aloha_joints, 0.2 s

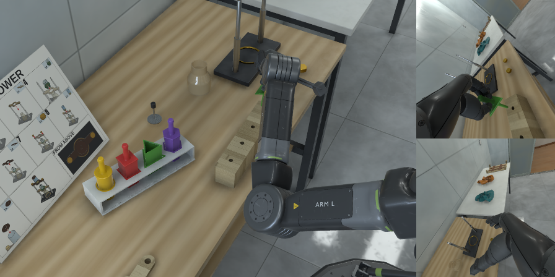R joints 11 134 29 136 -87 80 -9, 382 -304 1201, 76 16 -62, 3 -98 -22, 96, tips 15 -12 123, 21 106 124, 4 106 125, -13 107 122, -28 104 102. L joints 56 7 -55 98 42 -66 -14, 490 -129 915, 37 -12 -92, -22 95 -21, 3, tips 15 -36 124, 24 -56 125, 6 -52 125, -9 -40 57, -21 -41 51. Torso joints 261. Base. Camera 100 854 1800, 34 -60 -72, -87 -50 1
[0.970, 0.123, -0.952, 1.708, 0.727, -1.159, -0.243, 0.03, 0.015, -0.036, 0.124, 0.024, -0.056, 0.125, 0.006, -0.052, 0.125, -0.009, -0.040, 0.057, -0.021, -0.041, 0.051, 0.192, 2.347, 0.503, 2.376, -1.514, 1.398, -0.159, 1.00, 0.015, -0.012, 0.123, 0.021, 0.106, 0.124, 0.004, 0.106, 0.125, -0.013, 0.107, 0.122, -0.028, 0.104, 0.102, 0.261, 0.000, 0.000, 0.000]

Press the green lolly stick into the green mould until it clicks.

[0.988, 0.156, -0.915, 1.734, 0.735, -1.184, -0.220, 0.00, 0.017, -0.052, 0.118, 0.022, -0.047, 0.122, 0.005, -0.046, 0.122, -0.010, -0.041, 0.057, -0.021, -0.041, 0.051, 0.192, 2.348, 0.504, 2.376, -1.514, 1.398, -0.158, 1.00, 0.015, -0.012, 0.123, 0.021, 0.106, 0.124, 0.004, 0.106, 0.125, -0.013, 0.107, 0.122, -0.028, 0.104, 0.102, 0.262, 0.000, 0.000, 0.000]
